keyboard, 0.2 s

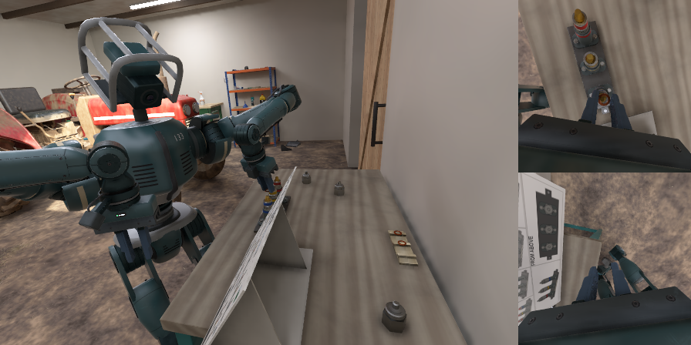R -281 323 432, 0 100 0, -98 0 -17, 25. L -2 347 766, 23 94 25, 74 0 -67, 21. Base. Camera 495, -3 35 93, 100 9 0

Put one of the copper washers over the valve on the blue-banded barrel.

L> a2 f7 s4 q1 x4
